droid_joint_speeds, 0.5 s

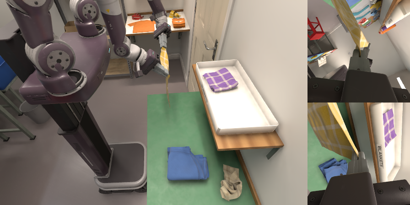R joints -44 8 59 108 43 -44 -90, 400 -11 1180, 74 5 -67, 67 -4 74, 2. L joints 35 44 43 67 -130 -83 155, 406 225 1182, 0 -93 -38, 70 -27 66, 2. Torso joints 986. Base. Camera 371 -630 1653, -4 68 -73, 100 -2 -7

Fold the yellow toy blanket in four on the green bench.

[0.00, 0.01, 0.02, -0.02, -0.01, -0.01, 0.02, 0.97, 0.00, 0.05, -0.06, 0.04, 0.00, 0.02, -0.02, 1.00, -0.065, 0.000, 0.000, 0.000]
